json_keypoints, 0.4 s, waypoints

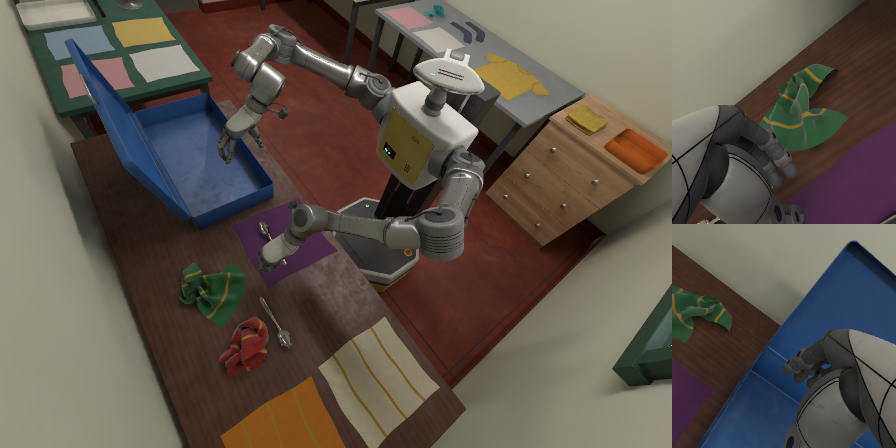R 649 -218 1044, 0 0 -100, 100 0 0, 104, tips 9 -10 133, 25 112 135, 7 113 135, -11 113 131. L 728 96 872, 0 -1 -100, -100 5 0, 26, tips 15 -29 134, 26 -71 135, 6 -72 136, -11 -43 71. Base. Camera 905 474 1776, -40 -36 -84, -81 58 14
{"right": {"points": [649.2, -218.1, 1163.6, 587.2, -218.1, 1043.7, 710.9, -218.1, 1043.5], "thumb": [8.8, -10.0, 133.1], "index": [24.9, 112.2, 134.9], "middle": [6.5, 112.7, 135.3], "ring": [-11.4, 113.1, 131.3]}, "left": {"points": [728.4, 96.8, 991.8, 705.1, 97.2, 871.9, 751.2, 95.1, 871.7], "thumb": [15.0, -29.2, 134.5], "index": [25.9, -71.4, 135.3], "middle": [6.5, -71.7, 135.7], "ring": [-10.7, -43.1, 71.4]}, "base": [0.0, 0.0, 0.000]}

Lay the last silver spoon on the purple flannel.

{"right": {"points": [649.3, -217.6, 1163.6, 587.2, -217.8, 1043.8, 710.9, -217.8, 1043.5]}, "left": {"points": [797.1, 239.0, 957.5, 774.5, 238.4, 837.5, 820.3, 238.1, 837.6], "thumb": [15.5, -29.1, 134.6], "index": [25.9, -71.5, 135.3], "middle": [6.4, -71.7, 135.6], "ring": [-10.7, -43.1, 70.7]}}
